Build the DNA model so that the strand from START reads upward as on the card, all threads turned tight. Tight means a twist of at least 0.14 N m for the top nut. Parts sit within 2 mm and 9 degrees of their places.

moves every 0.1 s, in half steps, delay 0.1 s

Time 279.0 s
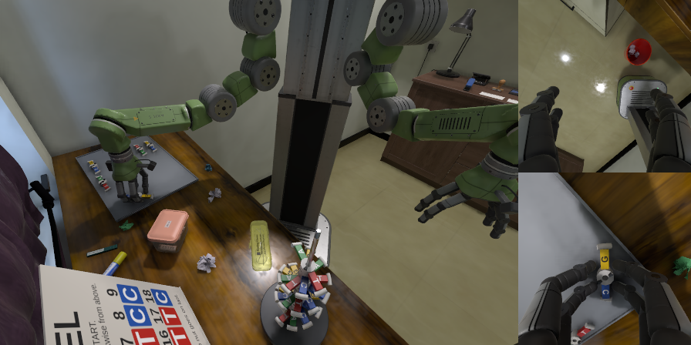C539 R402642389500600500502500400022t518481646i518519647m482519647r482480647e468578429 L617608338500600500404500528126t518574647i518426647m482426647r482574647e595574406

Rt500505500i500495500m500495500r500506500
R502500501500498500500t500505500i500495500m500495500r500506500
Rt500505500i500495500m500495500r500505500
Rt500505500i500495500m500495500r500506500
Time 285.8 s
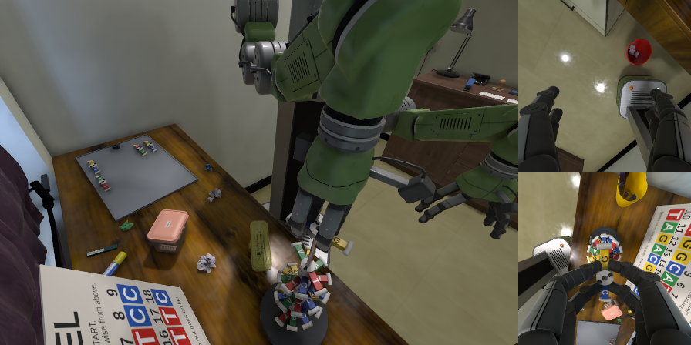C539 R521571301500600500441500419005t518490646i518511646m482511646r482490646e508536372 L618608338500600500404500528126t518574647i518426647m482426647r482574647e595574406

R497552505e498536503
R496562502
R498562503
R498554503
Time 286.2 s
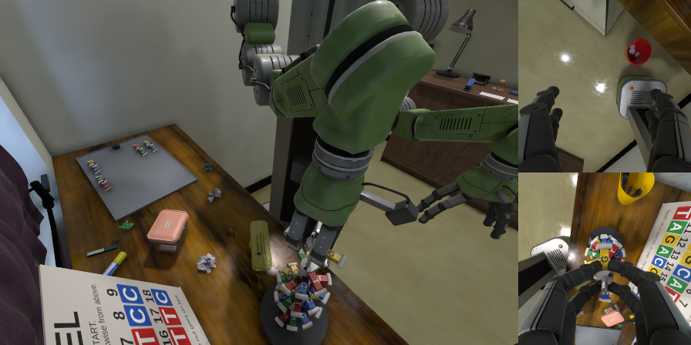C539 R521579301500600500441500419005t518490646i518511646m482511646r482490646e508543373 L618609338500600500404500528126t518574647i518426647m482426647r482574647e595574406

R497542505
R498526503
R496516502
R498506503
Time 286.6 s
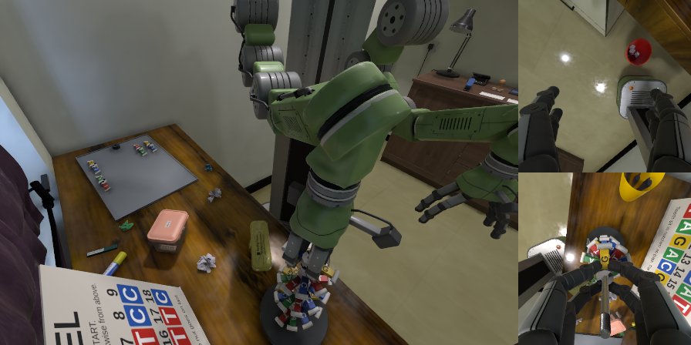C539 R521590301500600500441500419005t518490646i518511646m482511646r482490646e508550374 L617608338500600500404500528126t518574647i518426647m482426647r482574647e594574406

hold
hold
R496502502t500517491i500473485m500473485r500526486
Rt500506497i500490496m500490496r500510496
Rt500499500i500501500m500501500r500500501
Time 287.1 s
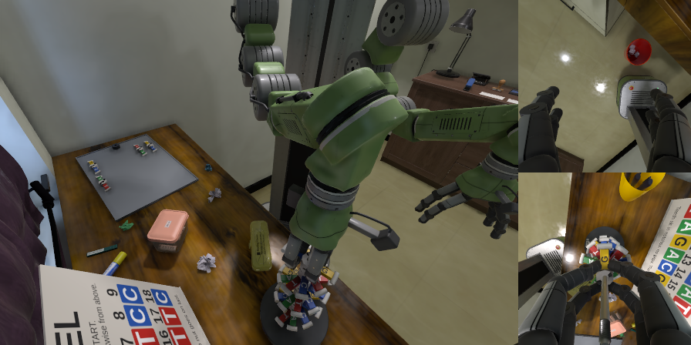C539 R521591301500600500441500419006t518489646i518511646m482511646r482489646e508551374 L617609338500600500404500528126t518574647i518426647m482426647r482574647e595574406

R497502505t500499500m500501500r500499500
Rt500499500i500502500m500501500r500499500
R498500503t500498500i500502500m500502500r500499499
R498490503t500495500i500505500m500506500r500494500
R498482503t500493500i500505500m500506500r500493500
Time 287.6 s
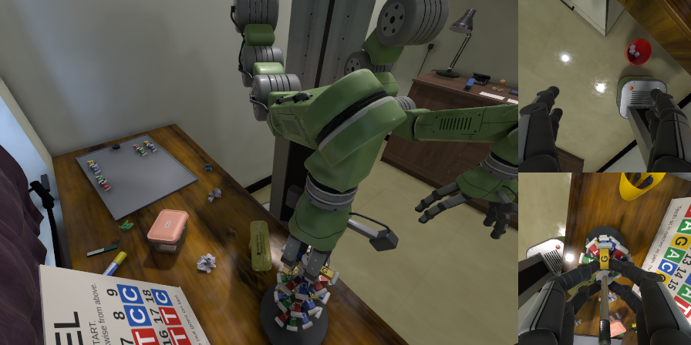C539 R520591301500600500441500419011t518487646i518514646m482513647r482487647e508551374 L617609338500600500404500528126t518574647i518426647m482426647r482574647e595574406

R500470504t500496500r500495500
R499458502500498500500
R499444502i500501500
R498432503
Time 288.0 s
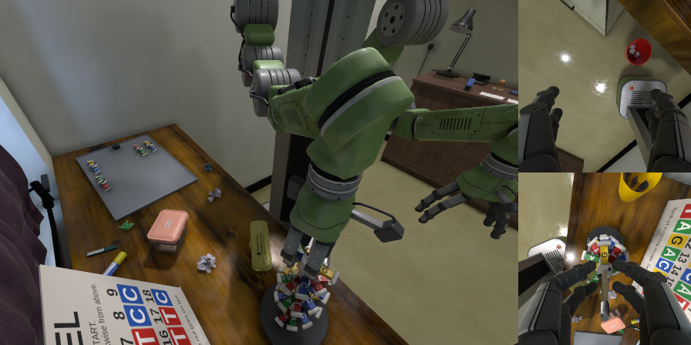C539 R520586301500600500442500419022t518481646i518519646m482519647r482481646e508548373 L617608338500600500404500528126t518574647i518426647m482426647r482574647e594574406

R500426504
R500424504t500499500
R498430503
R495444504
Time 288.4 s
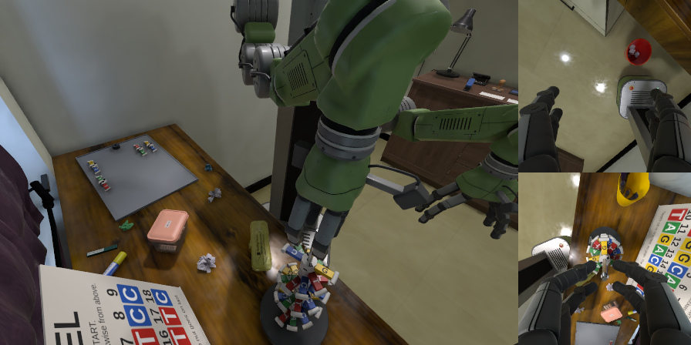C539 R521571301500600500442500419022t518481646i518519646m482520647r482481646e508536372 L617609338500600500404500528126t518574647i518426647m482426647r482574647e594574406

R483460506
R465470507
R446482512
R432490515
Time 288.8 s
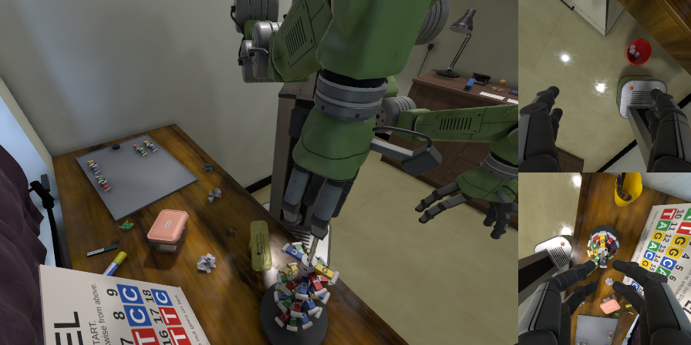C539 R518563301500600500442500419023t518480646i518519646m482520647r482481646e506527373 L618609338500600500404500528126t518574647i518426647m482426647r482574647e594574406

R419500519502502501500
R408506522
R398514525
R392518529
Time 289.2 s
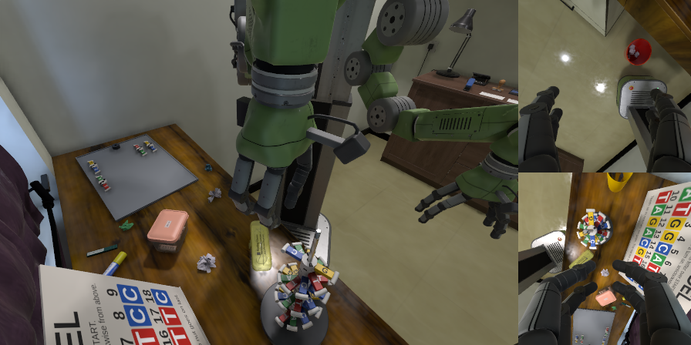C539 R503561304500600500441500419023t518480646i518519646m482520647r482481646e498527376 L617608338500600500404500528126t518574647i518426647m482426647r482574647e594574406

R385522532
R381526536
R376530540500502500500e442522526
R375532542e444520527
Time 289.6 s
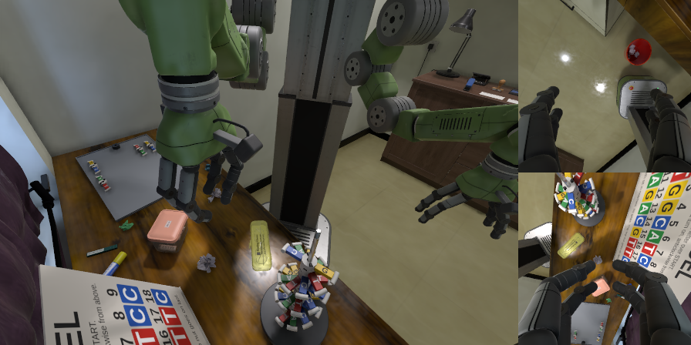C539 R477566310500600500441500419023t518480646i518519646m482520647r482481646e487532382 L617609338500600500404500528126t518574647i518426647m482426647r482574647e595574406

R377534545
R378536548500502500500
R379538551
R382540553
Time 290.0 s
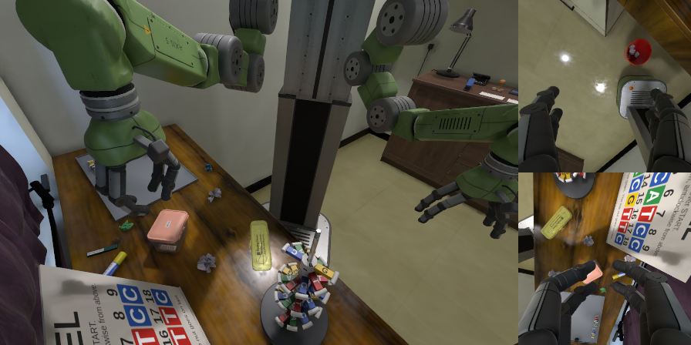C539 R450574319500600500440500420023t518480646i518519646m482520647r482481646e475537388 L617608338500600500404500528126t518574647i518426647m482426647r482574647e595574406

R383542558500502500500
R386542562e450526529
R391544565e453524532
R393544569499502502500e454524531
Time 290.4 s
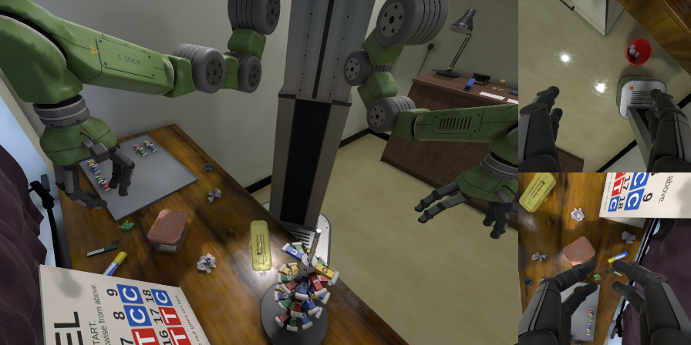C539 R425583330501600500439501420023t518480646i518519646m482520647r482481646e463543393 L617608338500600500404500528126t518574647i518426647m482426647r482574647e595574406

R397546574
R400546578499502502500
R405548581500504500500
R407548584
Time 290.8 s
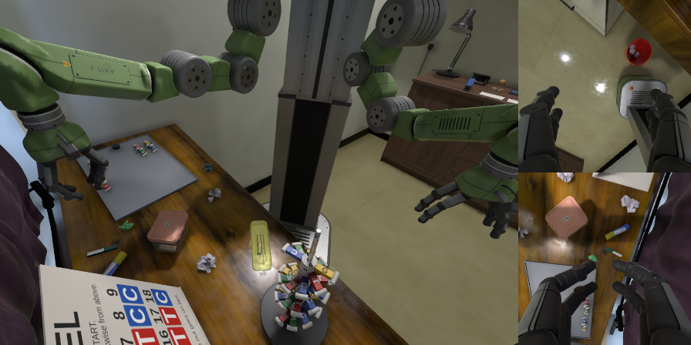C539 R402593345501600499439500421023t518480646i518519646m482520647r482481646e453548401 L617608338500600500404500528126t518574647i518426647m482426647r482574647e595574406

R410548588499502502500
R414550593499502502500e462518540
R421550597499502502500e464514541
R424550599501504503500e465514542
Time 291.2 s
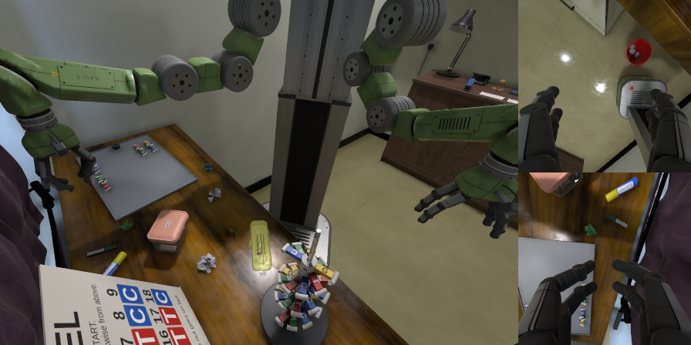C539 R383604364502600499437501422023t518480646i518519646m482520647r482481646e444553409 L617608338500600500404500528126t518574647i518426647m482426647r482574647e595574406

R428550601
R432548602501502503500
R437546602501502503500
R444544602501504503500
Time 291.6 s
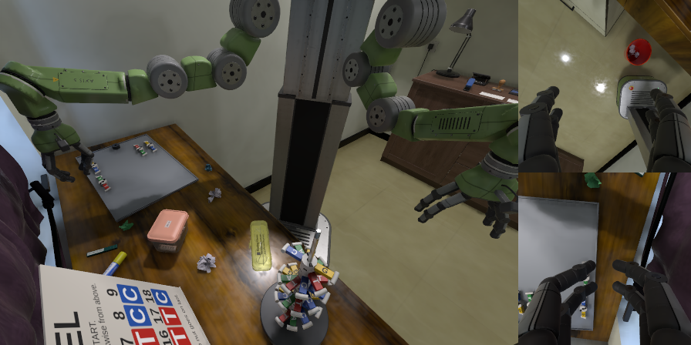C539 R366615385502600499435501424023t518480646i518519646m482520647r482481646e435555418 L617608338500600500404500528126t518574647i518426647m482426647r482574647e595574406

R450542598
R454540596
R458536589501502503500
R462532582e469484535
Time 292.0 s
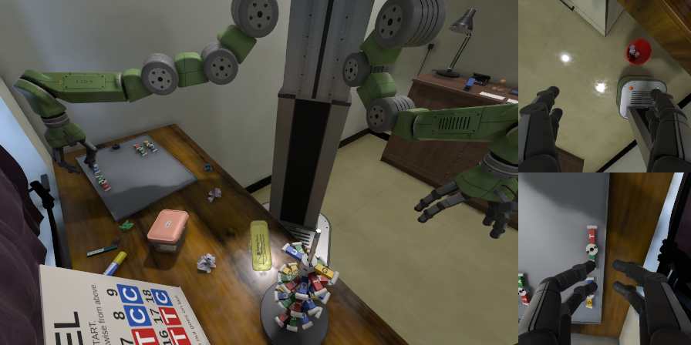C539 R355625406501600499434501425023t518480646i518519646m482520647r482481646e428556427 L617608338500600500404500528126t518574647i518426647m482426647r482574647e595574406

R470528573501502503500e472480532
R476522563
R482516550501502503500
R489512538
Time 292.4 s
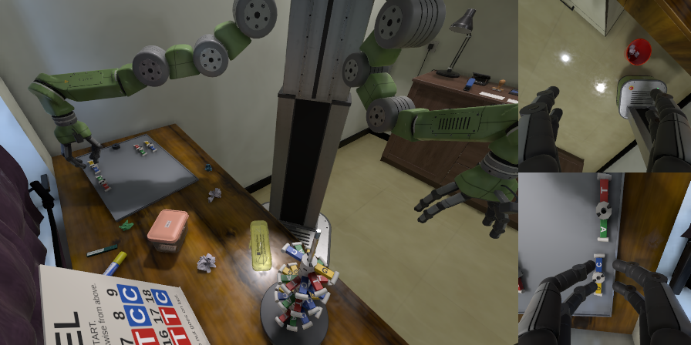C539 R347632422501600500433500426023t518480646i518519646m482520647r482481646e421552434 L617608338500600500404500528126t518574647i518426647m482426647r482574647e595574406

R497510521
R500508507
hold
R503502499500500500500e496486500
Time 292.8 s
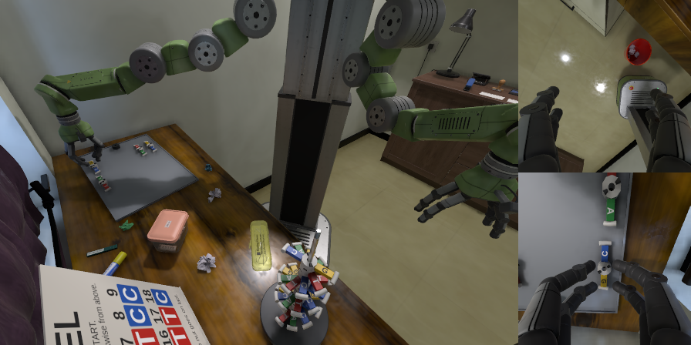C539 R345635427500600500432500426023t518480646i518519646m482520647r482481646e419551436 L617608338500600500404500528126t518574647i518426647m482426647r482574647e595574406

Re494488499
R502496501
hold
hold
